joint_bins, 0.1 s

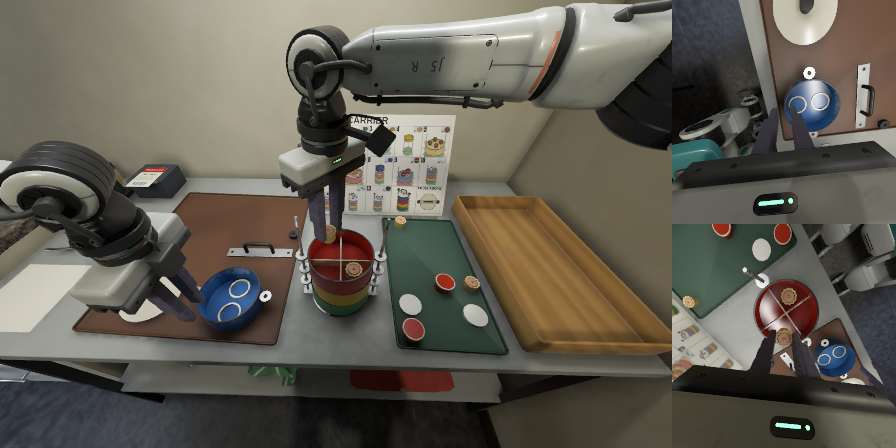R joints 112 8 -100 83 -67 86 28, 447 15 194, -1 0 -100, -70 71 0, 29. L joints 116 66 -113 133 -82 83 -29, 327 254 122, 0 0 -100, 100 -6 0, 22. Torso joints 381. Base. Head 0 45. Camera 152 0 502, 71 0 -71, 0 -100 0

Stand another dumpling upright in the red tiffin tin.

128 128 128 128 128 128 128 58 128 128 128 128 128 128 128 44 128 128 128 128 128 128
